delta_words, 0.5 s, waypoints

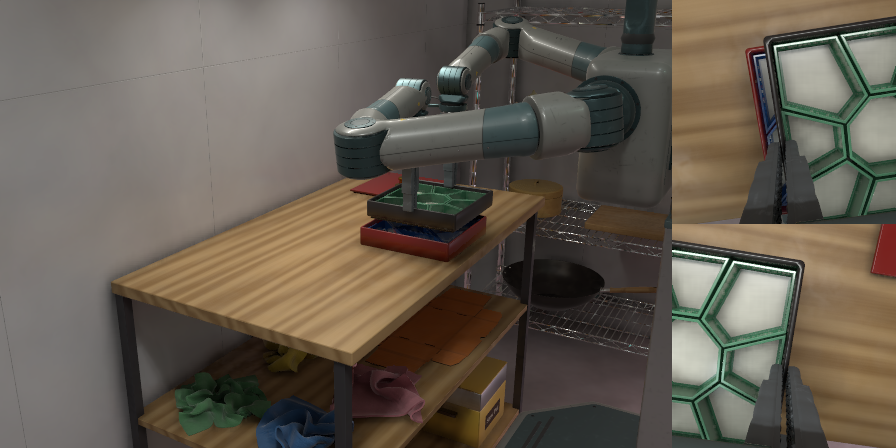R 289 524 1850, 0 100 -1, 53 1 85, 6. L 167 526 1657, 0 100 1, 54 -1 84, 6. Base. Camera 637, 0 33 95, 100 1 0

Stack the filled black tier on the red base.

R left 16 down 4 near 25 ccw 1 close 6 L left 17 down 5 near 26 tipaway 0 close 6 B500500500
